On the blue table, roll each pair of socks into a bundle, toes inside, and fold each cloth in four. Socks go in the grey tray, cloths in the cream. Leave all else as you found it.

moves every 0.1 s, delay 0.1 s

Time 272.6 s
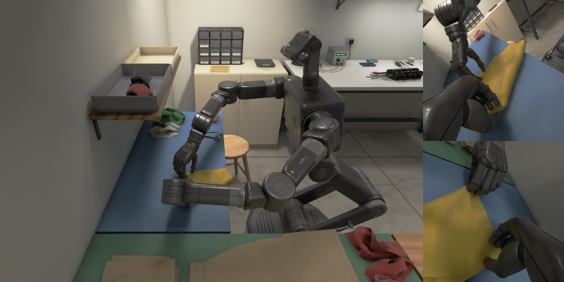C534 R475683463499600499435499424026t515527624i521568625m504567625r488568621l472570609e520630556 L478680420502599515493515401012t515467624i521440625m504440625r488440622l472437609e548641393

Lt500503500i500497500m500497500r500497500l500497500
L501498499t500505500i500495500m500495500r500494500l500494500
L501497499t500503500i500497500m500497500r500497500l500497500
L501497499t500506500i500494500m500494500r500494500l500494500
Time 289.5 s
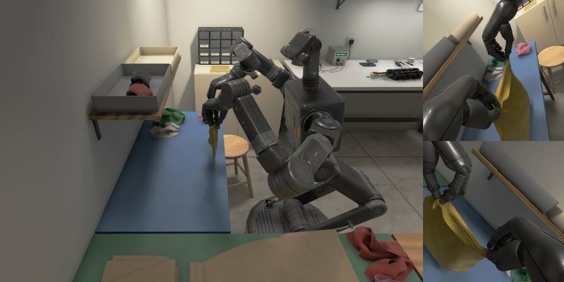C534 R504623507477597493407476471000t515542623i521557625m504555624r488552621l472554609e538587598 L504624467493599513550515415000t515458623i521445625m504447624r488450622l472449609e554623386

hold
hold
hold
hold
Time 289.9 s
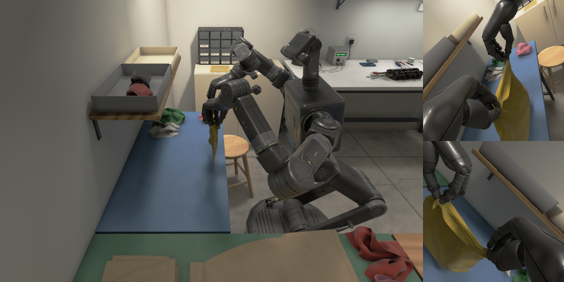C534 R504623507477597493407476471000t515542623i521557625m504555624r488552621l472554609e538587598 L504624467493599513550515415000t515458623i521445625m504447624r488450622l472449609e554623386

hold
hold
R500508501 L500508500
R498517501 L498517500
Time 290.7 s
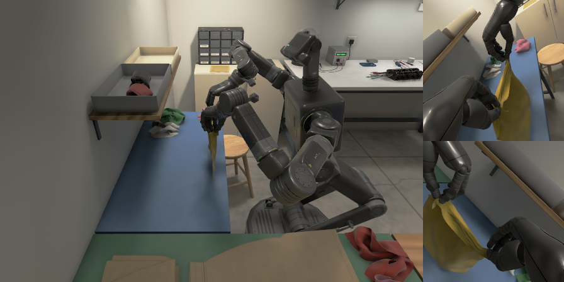C534 R503631507477597493407476471000t515542623i521557625m504555624r488552621l472554609e536591598 L503631467493599513550515415000t515458623i521445625m504447624r488450622l472449609e556627385

R483512501 L483512501
R483512501500500499500 L483512501
R483512501501500499500 L483512501
R483512501 L484512501
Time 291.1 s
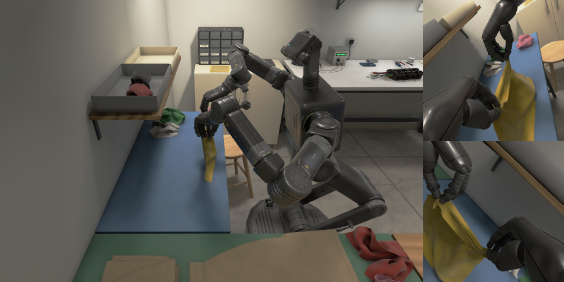C534 R496638507478597493407477471000t515542623i521557625m504555624r488552621l472554609e534595598 L496638467493599513550515415000t515458623i521445625m504447624r488450622l472449609e554630387

R483512501500500499500 L483512501
R483513501 L483513501
R482513501 L483513501
R483514501 L483513501
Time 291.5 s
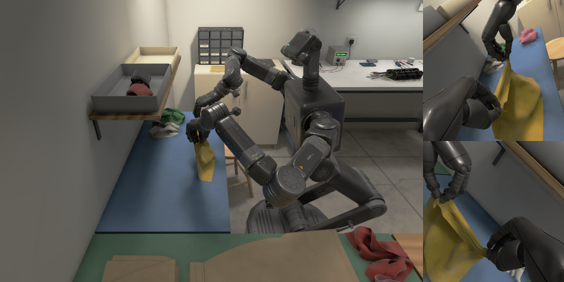C534 R488644507480598494407479471000t515542623i521557625m504555624r488552621l472554609e531599597 L488644467493599513550515415000t515458623i521445625m504447624r488450622l472449609e551632389

R483514501500500500500e496508497 L482514501e493504506
R483514501 L482514501
R482513501500500500500 L483513500
R482514501 L483514501
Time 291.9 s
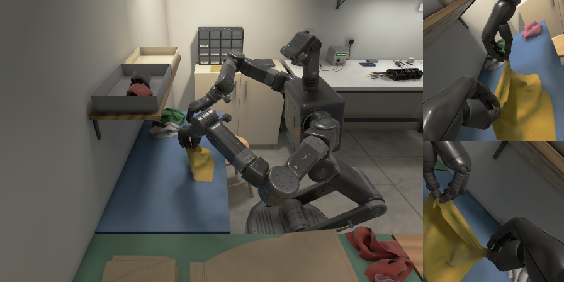C534 R480650507480598494407480471000t515542623i521557625m504555624r488552621l472554609e529603596 L480651467493599513550515415000t515458623i521445625m504447624r488450622l472449609e548634392

R482513500 L482513501
R483514501500500500500 L482513501
R483513501 L483513501
R484513501500500500500 L484513501
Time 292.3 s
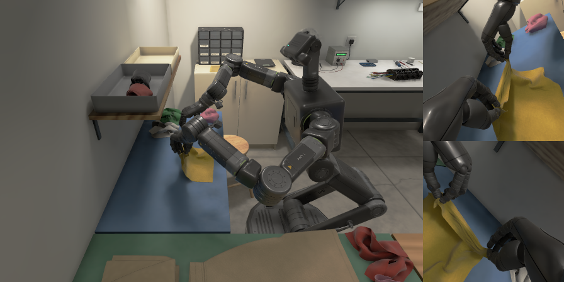C534 R472657507481598494406480471000t515542623i521557625m504555624r488552621l472554609e527608594 L472657467493599513550515415000t515458623i521445625m504447624r488450622l472449609e545637396

R490507501 L490507500
R497502501
L502498501
hold
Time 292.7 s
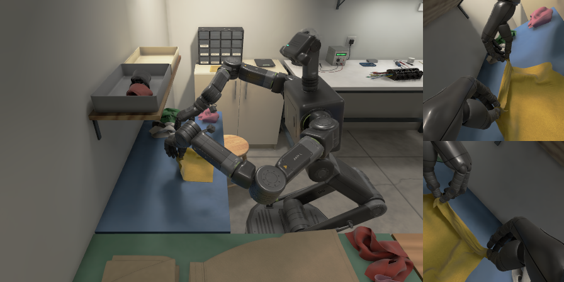C534 R467661507481598494406481471000t515542623i521556625m504555624r488552621l472554609e526611592 L467661467493599513550515415000t515458623i521445625m504447624r488450622l472449609e542639398

hold
hold
L500499500
hold
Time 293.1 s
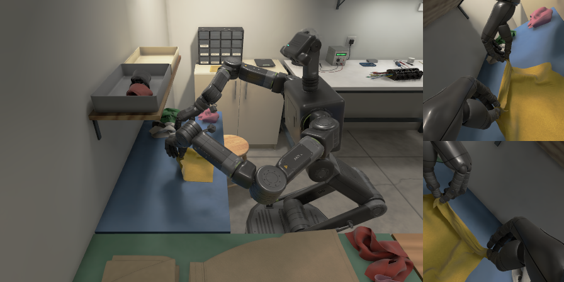C534 R467661507481598494406480471000t515542623i521556625m504555624r488552621l472554609e526611592 L467661467492599513550515415000t515458623i521445625m504447624r488450622l472449609e543639398

hold
hold
R509501500500501498500e500496498 L510501500499500500500
R517503499501502497500 L518503499498500499500
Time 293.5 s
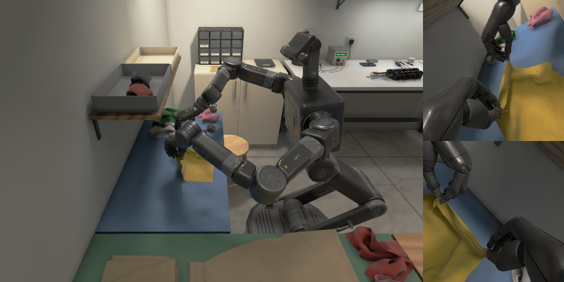C534 R467661507481598494406481471000t515542623i521556625m504555624r488552621l472554609e526611592 L467661467493599513550515415000t515458623i521445625m504447624r488450622l472449609e542639398

R521504498501502497500 L522504498497500498500
R520504498501502497500 L522504498e510497490
R519506499501502497500 L520506499498500499500
R519508499501501497500 L519507499498500499500
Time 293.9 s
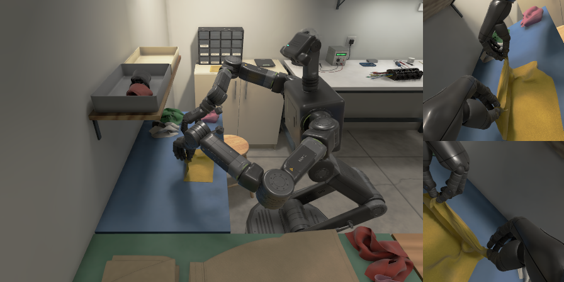C534 R475663506486599496405485474000t515542623i521556625m504555624r488552621l472554609e526610592 L476664465494599510550511414000t515458623i521445625m504447624r488450622l472449609e547639394

R518509499501501497500 L518509499498500498500
R517508499501502496500 L518508499498500498500
R518508499500502496500 L518508499498500499500
R518508499500502497500 L518508500498500499500
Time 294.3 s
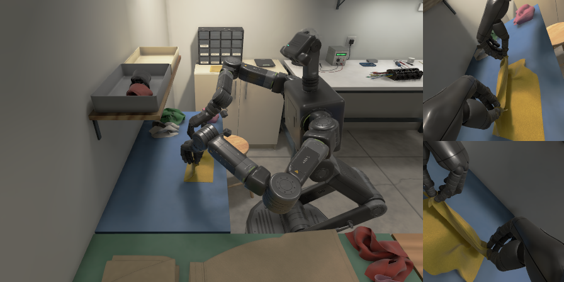C534 R483667506491600498403491476000t515542623i521556625m504555624r488552621l472554609e525610591 L484668464496600507551508414000t515458623i521445625m504447624r488450622l472449609e551639390

R515508499501501498500e499499497 L515508500498500499500
R512509500501501497500 L513508500498501499500
R512509500501501497500 L512509500498501499500
R512510500501502497500 L512509500
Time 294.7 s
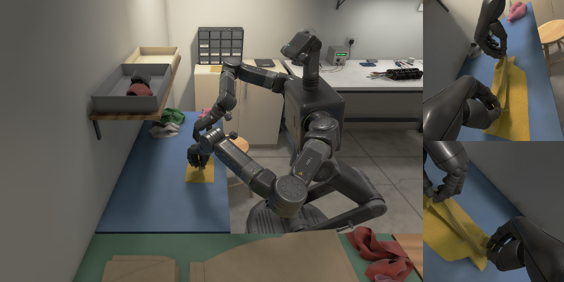C534 R489671505494600499403494477000t515542623i521556625m504555624r488552621l472554609e525611590 L489671464498600504550505414000t515458623i521445625m504447624r488450622l472449609e555640387

R511509500 L512509500499500499500
R511508500500501498500 L511508500498500499500
R508505500 L507505501
R503501501 L503501501
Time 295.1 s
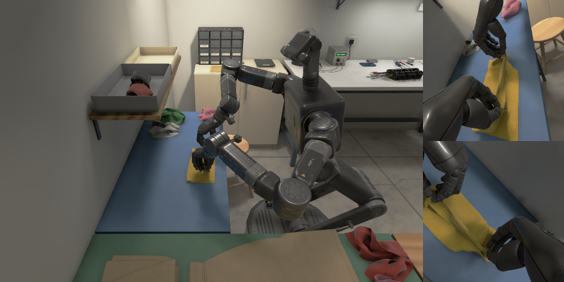C534 R494676505498600500402498480000t515542623i521556625m504555624r488552621l472554609e524613589 L494676464499600502550502414000t515458623i521445625m504447624r488450622l472449609e558641386

hold
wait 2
R500502501 L500502501
R499505501 L499505500
R499507501 L499507500
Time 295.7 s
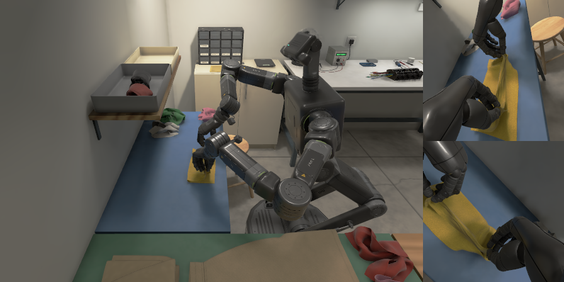C534 R494676505498600500402498480000t515542623i521556625m504555624r488552621l472554609e524614589 L494677463499600502550502413000t515458623i521445625m504447624r488450622l472449609e558641386

R499507501 L499507500
R500507501 L499507500
R500507501 L499507500500499500500
R500505501 L500505501
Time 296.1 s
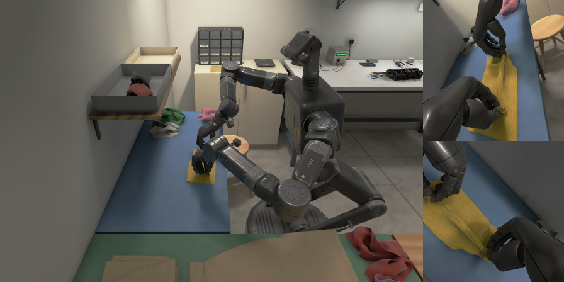C534 R493679505498600500402498479000t515542623i521556625m504555624r488552621l472554609e524616588 L494680463499600502550502413000t515458623i521445625m504447624r488450622l472449609e558643386

R500503501 L501503501
R501502501 L501501501
R502502501t501505499 L501501500
Rt501503499i500496499 L502501499t501495498i500505498m500501500r499498500l500498500
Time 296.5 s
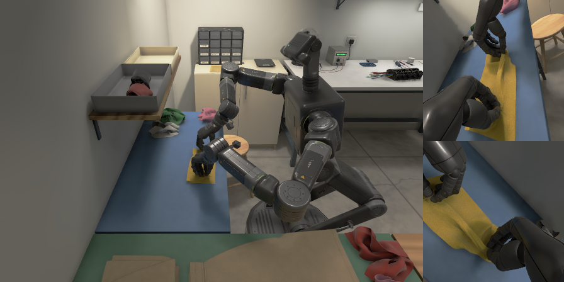C534 R493682505498600500402498479000t515542623i521556625m504554624r488552621l472554609e523617588 L493682463499600502551502414000t515458623i521445625m504447624r488450622l472449609e558643386

R503501501t500502499i500497499m500500501 Lt500502500i500500499m500497500r499494500l500495500
R504501502t501500500i500498500m500501501r500502500l500502500 L502501498t500507501i500496500m500494501r500493500l500491500
R504501502t500495501i500501500m500504501r500505500l500506500 L502501497i500497500m500496500r500493500l500494500
Rt500491502i500504501m500506501r500508500l500508500 L503500497t500510501i500493500m500492501r500492500l500492500
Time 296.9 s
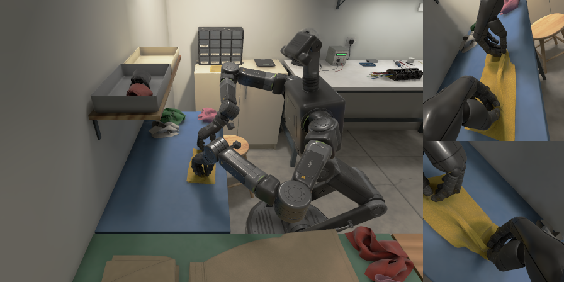C534 R494682505498600499402498479000t515542623i521557625m504554625r488552621l472554609e523617588 L494682463499600502551502414001t515460623i521444625m504444624r487445622l472444609e559644385

R503500501i500503500 L503500498t500507501i500495500m500494501r500495500
R504500501t500490501i499506500m499509501r500507500l500507500 L502500498t500510501i500492500m500491501r500494500l500493500
R504500502t500494501i499503500m499506501r500503500l501503500 L502500498
R503500502t500493500i499506500m499510501r500506500l501506500 L503500498t500511500i501492500m500490500r500494500l500495500
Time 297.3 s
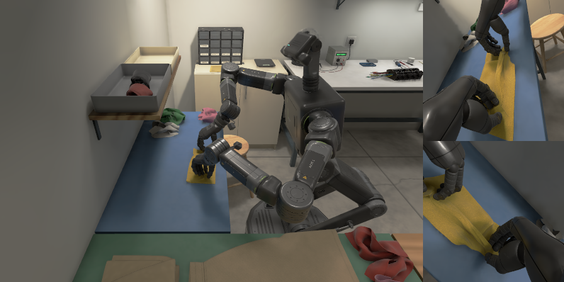C534 R495682505498600500402498480012t515533624i521561625m504559625r488560621l472562609e523617588 L494682462499600502551502414015t515467624i521437625m504438625r487438622l472436609e560643385

R503499501t500498500r500503500l500503500e500496499 L503501498t500510500r500496500
R503499501t500496500i500507500m500511501r500505500l500505500 L503501498t500512500i500493500m500491500r500495500l500495500
R503499501t500499500i500504500 L503500498t500512500i500493500m501492500r500495500l500494500
R503499502t500496500i501506500m500508500r500505500l500505500 L503500498t500513501i500493501m500492501r500495500
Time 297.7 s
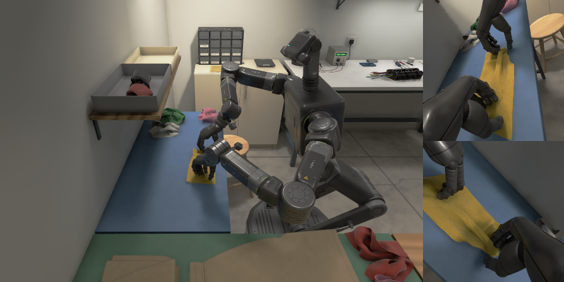C534 R496682505498600500402498479025t515528625i520567625m503568625r488566621l472568609e524616589 L495682460499600502551502414031t515475623i521430625m504429624r487432622l472431609e561643384

R503499501m500505500 L502500498m500495501
L502500499t500496500i499500500m500499500r500501500l500501500
R502498501t500498500i500502499m501501500 L501499500t501486499i500505499m500503500
R501494501i500498500m501499500 L501495500t501482498i500507499m500505500
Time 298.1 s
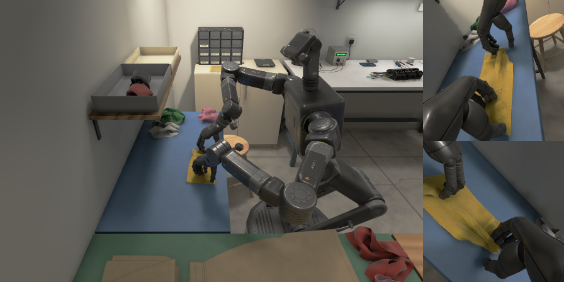C534 R497682505498600500402498480035t515524625i521573625m504575625r488570621l472572609e524616589 L495682459499600502551502414048t515486624i521424625m504422625r487428622l472426609e562643383

R501490501r500501500l500501500 L501491500t501487498
R501488501t500499500m500497500 L501487501i500504500r500501500l500501500
R501486501m500497500 L501485501t499509502i500497501r500497500l500497500e498492500
R501480501 L501480499t499511502
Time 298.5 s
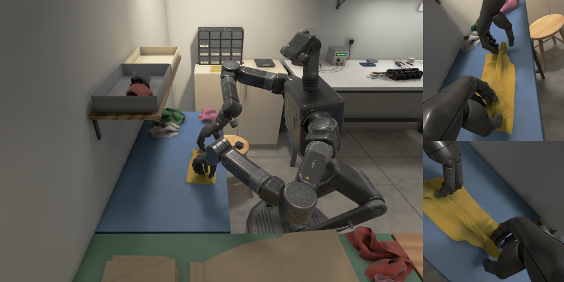C534 R497679506498600500402498479034t515523624i521571625m505574625r488571621l472573609e524615589 L495680459499600502551502414025t516468622i521431625m504427625r487430622l472428609e561642383

R501473501 L501474496
R501471500 L501471495
R501472500 L501471495
R501482501 L501482498
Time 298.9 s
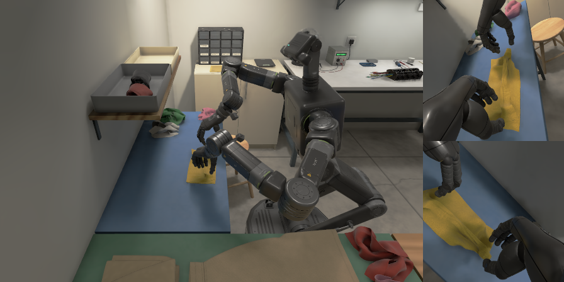C534 R497669505498600500402498479034t515523624i521571625m504572625r488571621l472573609e525609590 L496670458499600502551502414037t515479624i521427626m504427625r487427622l472425609e561638383

L501493500
hold
R500500501
hold
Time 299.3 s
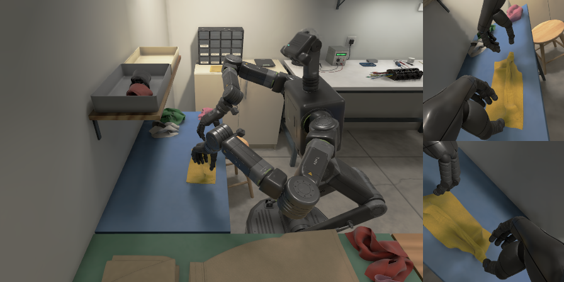C534 R497665505498600500402498479034t515523624i521571625m504572625r488571621l472573609e526607590 L496665457499600502551502414037t515479624i521427626m504427625r487427622l472425609e561637383

hold
R496506501500501498500t500503500i500499500r500499500l500499500e499500497
R491513501501502497500t501507499i500497500m500499500r500497500l500498500
R488516501501502497500t500501500i500499500
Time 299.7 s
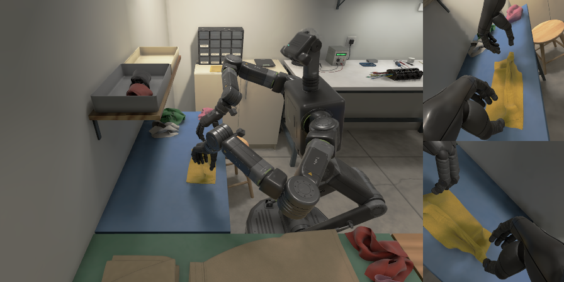C534 R495667506500600500402500481032t515524624i521571625m504572625r488571621l472573609e526607590 L496665457499600502551502414037t515479624i521427626m504427625r487427622l472425609e561637383

R488516501500502497500t500504499i500497500m500498500r500497500l500497500
R489515502500502497500t500500501r500499500
R490515502500502497500t500501500i500499500m499500500r500499500
R494513501500502498500t500505499i500497499m500499500
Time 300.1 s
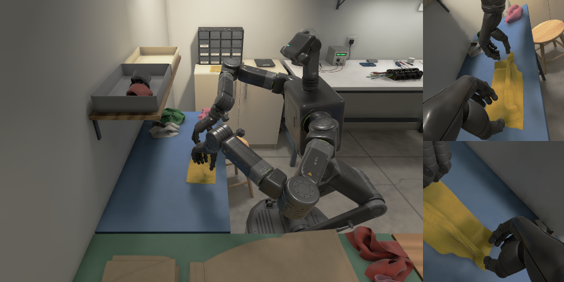C534 R490674506505600501402505483026t515527624i521568625m504570625r488568621l472570609e524612588 L496665457499600502551502414037t515479624i521427626m504427625r487427622l472425609e561637383

R498512500t500501500i500499500m499500500
R500510500500500500500t500499500m500497500
R501510501
R502507501t500498500
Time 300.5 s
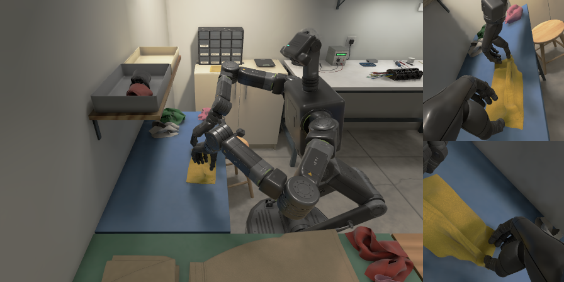C534 R489680506507600501401507485024t515528624i521567625m504568625r488567621l472570609e523615587 L496665457499600502551502414037t515479624i521427626m504427625r487427622l472425609e561637383

R501503501500500500500
R501502501
R501502501t500497500i500502500m500502500r500502500l500502500
R502501501
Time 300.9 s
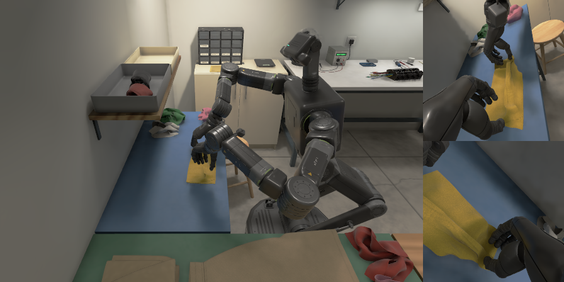C534 R489682506507600501401507485025t515527624i521567625m504567625r488567621l472570609e523617587 L496665457499600502551502414037t515479624i521427626m504427625r487427622l472425609e561637383

R503500501500500501500t500497500i500503500m500503500r500503500l500503500
R504500502500500502500t500497500i500505500m500504500r500503500l500503500
R504499502
R504499501500500502500t500496500i500506500m500505500r500504500l500504500
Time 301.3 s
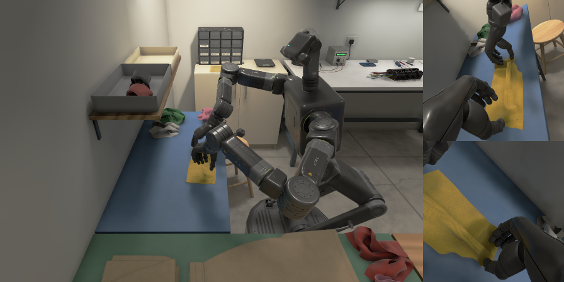C534 R490682506506600501401506485031t515524624i521570625m504570625r488570621l472573609e523617587 L496665457499600502551502414037t515479624i521427626m504427625r487427622l472425609e561637383

R504500501499500502500i500505500m500504500
R504500501t500495500i500506500m500505500r500505500l500505500
R504499502500500501500m500503500r500503500l500503500e500498499
R504499501500500501500t500495500i500506500m500505500r500504500l500504500e500497499
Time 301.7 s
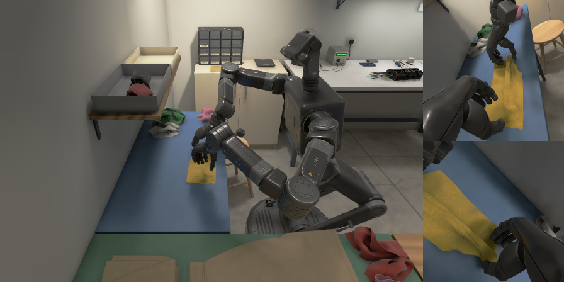C534 R491682506503600500401503484042t515519624i521576625m504576625r488576621l472578609e523617588 L496665457499600502551502414037t515479624i521427626m504427625r487427622l472425609e561637383

R503500501500500501500e500499500
R503499501500500501500t500495500i499507500m500506501r500505500l501504500
R503499502r500503500
R503500502499500501500t500495500i499507500m500507501r500505500l500504500 L501499501
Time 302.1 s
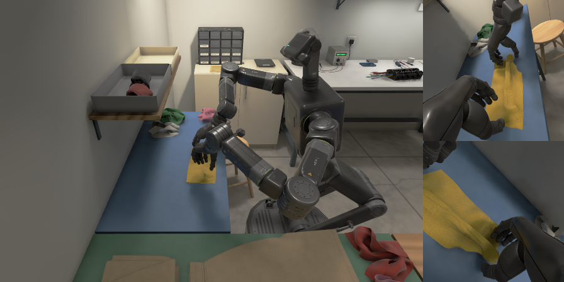C534 R492682506502600501401502484052t515514624i521583625m504581625r488580621l472582609e523617588 L496665457499600502551502414037t515479624i521427626m504427625r487427622l472425609e561637383

R504500501i500501500r500503500l500503500
R504500501500500501500t501496500i501501500m501507500r500505500l500504500
R503500501i501499500m501506500l500503500
hold
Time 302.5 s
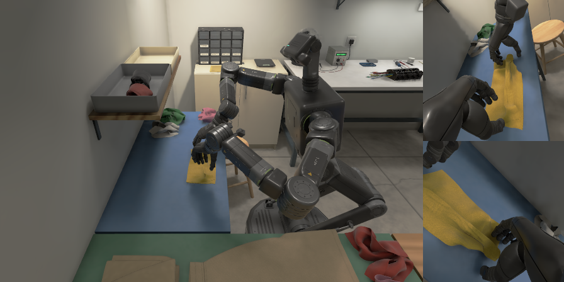C534 R493682506500600500401500484060t515510624i521586625m504586625r488584621l472586609e523617588 L496665457499600502551502414037t515479624i521427626m504427625r487427622l472425609e561637383

R502498501t500499500
R501491501m500501500
R500483500t500503500i500497500m499499500r500497500l500497500
R499478498i500496500m499496500r500496500l500496500
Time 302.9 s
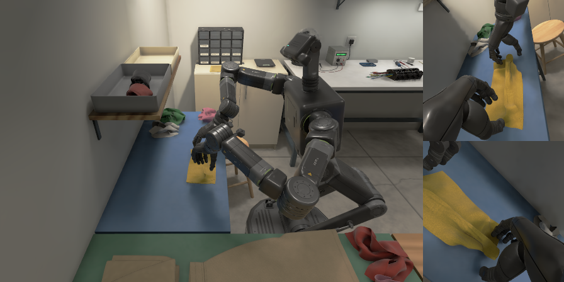C534 R493680506500600500401500484064t515509624i521586625m505590625r488586621l472588609e523616588 L496665457499600502551502414037t515479624i521427626m504427625r487427622l472425609e561637383

R498477495t500505500i500495500m499493500r500495500l500496500
R497475493t500505500i500495500m500490500r500495500l500496500e501485493
R497477493i500496500m500495500r500496500l500496500
R499485496i500497500m500495500
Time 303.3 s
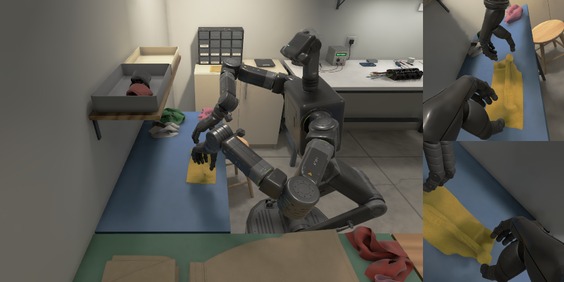C534 R492670504500600500401500485051t515514624i521580625m504581625r488580621l472582609e524611587 L496665457499600502551502414037t515479624i521427626m504427625r487427622l472425609e561637383

Rt500503500i500498500m500499500l500499500
Rt500501500i500499500m500498500
Rt500503500i500498500
R501500500i500498500m500497500r500497500l500498500 L501498500
R499503495t500503500m500499500 L501498496
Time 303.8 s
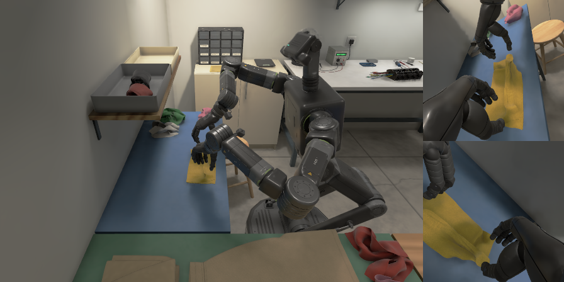C534 R492668503500600500401500484045t515517624i521577625m504578625r488579621l472580609e524609586 L496665457499600502551502414037t515479624i521427626m504427625r487427622l472425609e561637383

R497507489t500507499i500496499m500498499r500495500l500496500 L502497491
R496509487500500499500t500502500i500497500m500496500 L502497489
R496509487t500502500i500498500m500498500r500496500l500495500 L501497489
R496509487r500499500l500499500 L501497489
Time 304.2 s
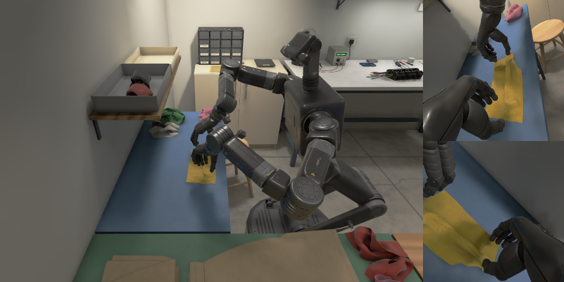C534 R490672498501600500401501485037t516522624i521573625m504575625r488574621l472576609e523611582 L496665453499600502551502414037t515479624i521427626m504427625r487427622l472425609e563636382

R496509487500500500500t500503500i500496500m500495500r500496500l500495500 L502496489
R496509487500500499500m500495500 L502496489
R497509488t500503500i500496500m500495500 L502497490
R499509492i500499500m501500500e498504490 L501498494
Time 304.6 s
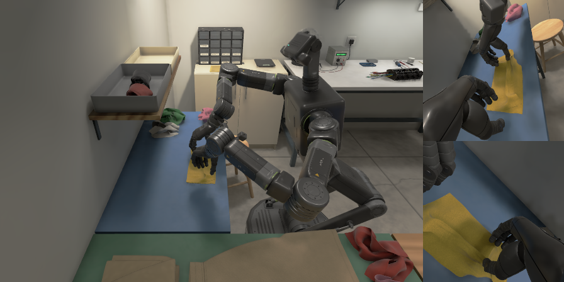C534 R488676492503600501401503484031t516524624i521570625m504570625r488570621l472571609e521614575 L496663448499600502551502414037t515479624i521427626m504427625r487427622l472425609e566636380

R500508498t500506499i500498500m500499500e499503495
R500508501500500499500t499499500i500501500e499504498
R500508502t500503500i500498500m500498500r500495500l500495500
R501506501t500506499i500496499m500497499r500494500
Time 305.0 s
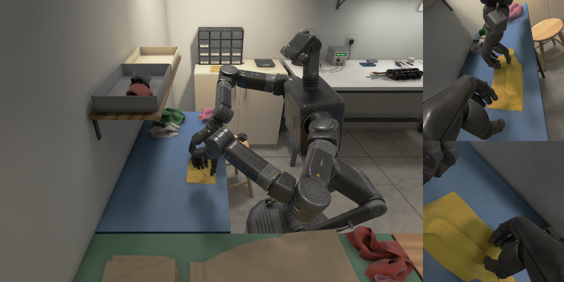C534 R488680491504600501401504484027t515526624i521569625m504569625r488569621l472571609e520616573 L496663447499600502551502414037t515479624i521427626m504427625r487427622l472425609e567636380

R501503501t501509498i500495499m500497499
R501502501t500506499m500497500r500497500l501497500
R501502501t500501500i500499500r500498500
Rt499497501l500498500
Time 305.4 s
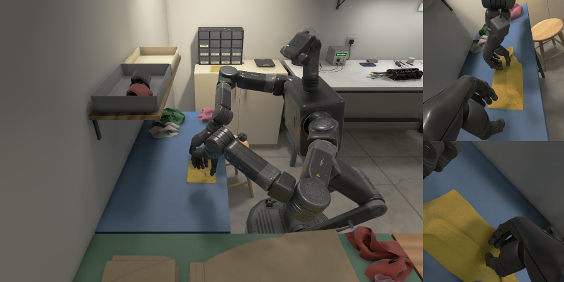C534 R488682491504600501401504484016t516534622i521564624m504566625r488563621l472565609e520617573 L496663447499600502551502414037t515479624i521427626m504427625r487427622l472425609e567636380

Ri500500501r500498500l500498500
Rt500497501
Rt500497501r500498500
Rm500499500l500499500
Rl500499500
Rr500499500
Rl500499500
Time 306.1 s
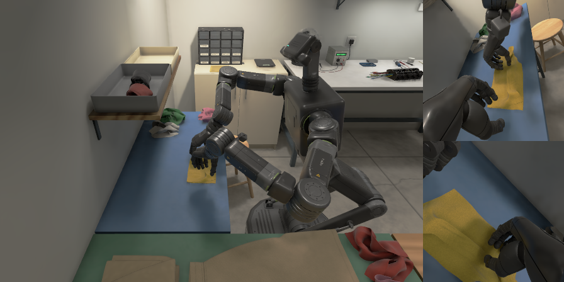C534 R488682491504600501401504484019t515530624i521564625m504564625r488560621l472562609e520617573 L496663447499600502551502414037t515479624i521427626m504427625r487427622l472425609e567636380

hold
R502500501500500501500
R503500501499500502500
R504500501t500498500i500502500m500501500r500502500l500502500
R504500501500500501500r500505500l500505500
R504500501t500492500i500508500m500507500r500509500l500512500
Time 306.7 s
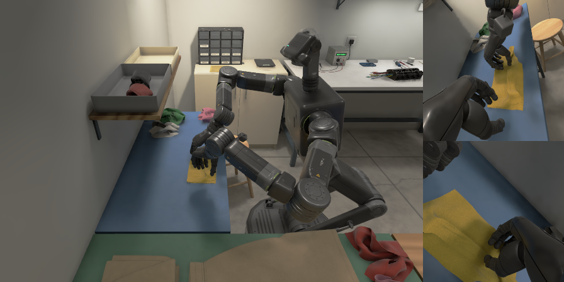C534 R488683491502600500401502484019t515530624i521564625m504564625r488559621l472561609e520618573 L496663447499600502551502414037t515479624i521427626m504427625r487427622l472425609e567636380

R504500501500500501500t500496501i500503501m500503501r500507500l500507500
R503500502t499490501i500508501m500508501r500510500l500509500
R503500502t499494501i500505501m500505501r500504500l500502500
R503500502500500501500t500488500i500511500m500511500r500508500l500507500 L501499501
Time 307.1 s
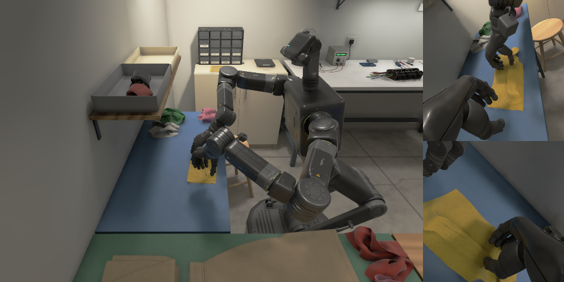C534 R490683491501600500401501484028t515526624i521568625m504569625r488569621l472572610e520617573 L496663447499600502551502414037t515479624i521427626m504427625r487427622l472425609e567636380

R503500501t500494500i500505500m500505500r499500500l500500499
R503500501t500489500i500509499m500509499r500505500l500505500
R504500501l500503500
R504500502t500487500i500511499m500510500r500508500l501506500
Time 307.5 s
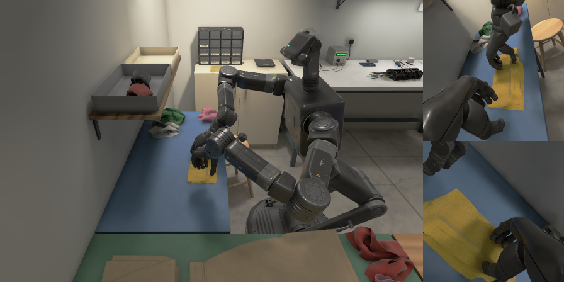C534 R490683491500600500401500484044t515518624i521577625m504577625r487574621l472575609e520617573 L496663447499600502551502414037t515479624i521427626m504427625r487427622l472425609e567636380

R503500502i500502501m500502501r500505500l500505500
R503500501t501489500i500502501m500502501r500506500l501505500
R503500501r500504500l500505500
R504500501t501489499i500504500m500505500r500505500l501502500
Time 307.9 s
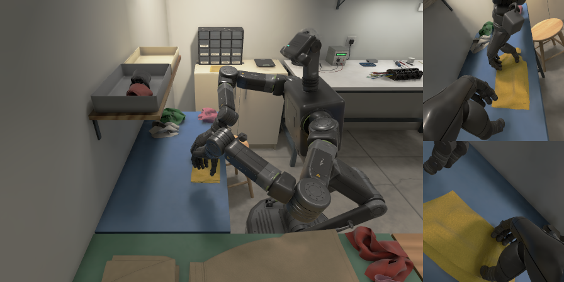C534 R491683491500600500401500485058t515509624i521582626m504582625r487581621l472583609e520617574 L496663447499600502551502414037t515479624i521427626m504427625r487427622l472425609e567636379

Rm500505500l500503500
R503500501i500506500m500505500l500503500
Rt500494500i500502500m500502501l499502500
Rt500506501i500497500m500498500r500494500l500494500
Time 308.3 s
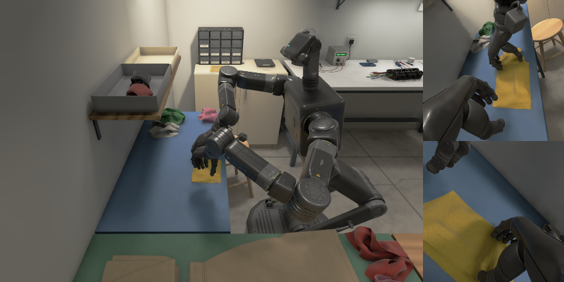C534 R492683492500600500401500484069t516501624i521584626m504586625r487586621l473587609e520617574 L496663447499600502551502414037t515479624i521427626m504427625r487427622l472425609e567636379

Rt500513501i500494500m500496500r500493500l500493500
Rt500516500i500493499m500496499
Rt500513500m500496499r500497500l500498500
R500501501t500510500i500495500m500495500r500495500l500496500
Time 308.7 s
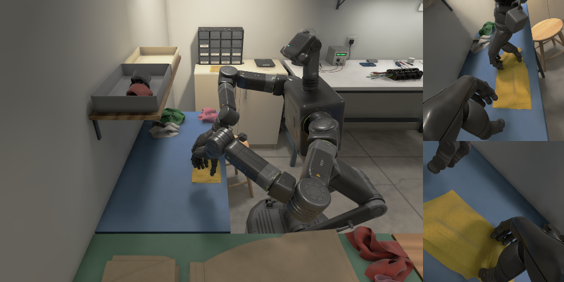C534 R493682492500600500401500484058t515508624i521580625m504583625r488580621l473581609e520617574 L496663447499600502551502414037t515479624i521427626m504427625r487427622l472425609e567636379

Rt500506500i500496500m500495500r500494500l500494500
Rt500504500r500494500l500494500
Ri500497500m500496500r500495500l500495500
Rt500502500r500496500l500496500
